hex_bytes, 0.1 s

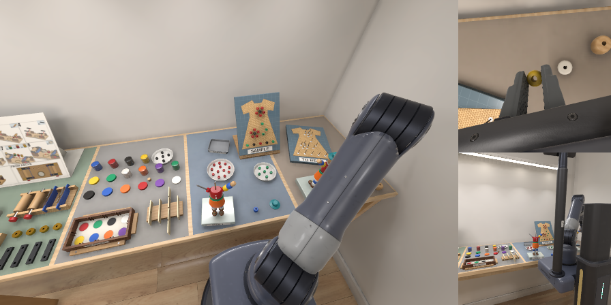R 587 587 513, 46 87 18, 42 -3 -91, 19. Base. Camera 700, 0 74 67, 100 0 0

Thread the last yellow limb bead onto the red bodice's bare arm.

75B70974480083B790E72800800800
